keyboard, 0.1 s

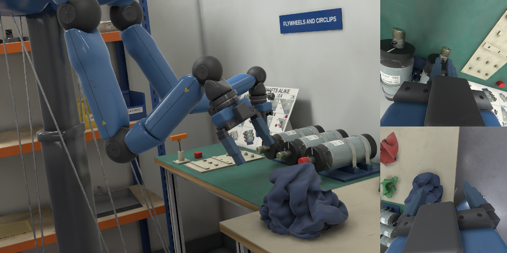R 122 302 1238, 41 90 -16, -76 24 -60, 94. L 229 421 1975, 0 100 0, -61 0 79, 16. Camera 562, -2 18 98, 99 11 0

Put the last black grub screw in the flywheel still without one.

L> f3 w1
